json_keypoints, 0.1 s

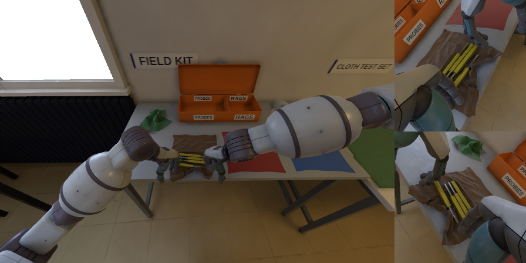R 509 -77 881, -19 -9 -98, 87 44 -21, 69, tips 22 13 153, 30 102 154, 6 104 154. L 505 130 873, -24 14 -96, -82 49 27, 55, tips 22 -21 153, 30 -95 155, 6 -96 154. Base. Head 0 45. Camera 197 0 1446, 71 0 -71, 0 -100 0
{"right": {"points": [532.6, -66.6, 997.9, 470.7, -97.2, 890.1, 548.3, -57.6, 871.1], "thumb": [21.8, 13.5, 153.1], "index": [29.6, 102.4, 154.5], "middle": [5.7, 103.6, 154.2]}, "left": {"points": [533.8, 113.4, 988.4, 474.3, 148.3, 883.3, 536.1, 111.3, 862.8], "thumb": [21.6, -20.7, 153.3], "index": [29.8, -95.4, 154.7], "middle": [5.7, -96.5, 154.3]}, "base": [0.0, 0.0, 0.000], "head": [0.001, 0.786]}

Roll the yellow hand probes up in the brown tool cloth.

{"right": {"points": [539.9, -57.6, 987.0, 477.9, -91.5, 881.9, 545.9, -52.8, 860.6], "thumb": [21.7, 17.4, 153.1], "index": [29.6, 97.4, 154.5], "middle": [5.7, 98.6, 154.2]}, "left": {"points": [535.2, 107.1, 980.5, 475.9, 141.9, 875.3, 537.5, 105.1, 854.8], "thumb": [21.5, -20.5, 153.5], "index": [29.8, -95.2, 154.7], "middle": [5.6, -96.8, 154.5]}, "base": [-0.1, 0.0, 0.000]}
